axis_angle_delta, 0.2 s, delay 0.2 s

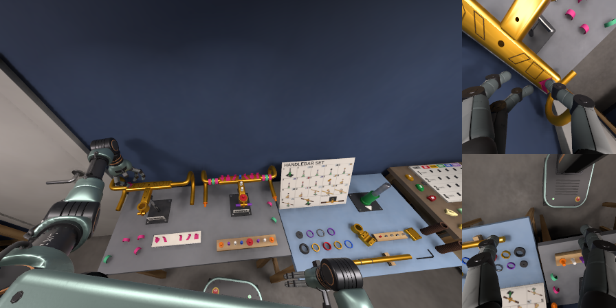R 203 -270 944, -2 2 -100, -6 100 2, 126, tips 0 -75 146, 12 74 147, -12 74 147. L 501 558 1021, -8 -2 -100, -76 65 4, 36, tips 0 19 147, 12 -52 147, -12 -16 146. Base. Head 6 47. Camera 131 8 1693, 68 7 -73, 11 -99 0

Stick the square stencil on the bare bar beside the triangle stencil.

right position: 0.0 0.1 0.1; index: 0.0 0.0 0.0; middle: 0.0 0.0 0.0
left position: -2.0 -5.6 3.7; rotation: 0.09 1.00 0.02 1.4; gripper: 3.6; thumb: 0.0 -0.1 -0.1; index: 0.0 0.0 0.0; middle: 0.0 0.0 0.0
base: 0.0 0.0 0.0
